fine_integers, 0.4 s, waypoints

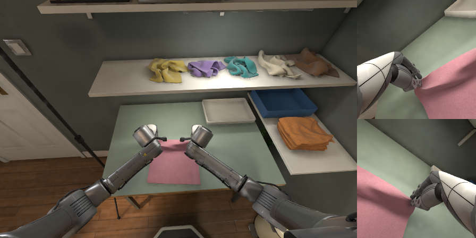R 610 -125 867, 1 0 -100, 99 -12 1, 0, tips 17 40 135, 26 54 136, 6 57 137, -11 52 132. L 627 102 868, 1 0 -100, -100 1 -1, 0, tips 17 -43 134, 25 -59 135, 6 -59 135, -12 -52 131. Base. Camera 133 -5 1623, 65 -4 -76, -6 -100 0
61010,-12457,86746,23428,20841,181,0,1675,4023,13512,2568,5411,13574,624,5680,13654,-1136,5160,13157,62661,10183,86768,-22001,22331,-188,0,1731,-4303,13406,2487,-5900,13528,625,-5867,13532,-1151,-5237,13115,0,0,0

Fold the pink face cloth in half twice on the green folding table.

57760,-12203,89030,22774,20431,1171,0,1875,5512,12995,2312,4647,13274,601,5111,13396,-1137,5183,13156,59508,10364,89052,-21426,21950,-1309,0,1833,-5431,13036,2363,-5249,13256,597,-5509,13340,-1152,-5230,13115,1,-3,-2
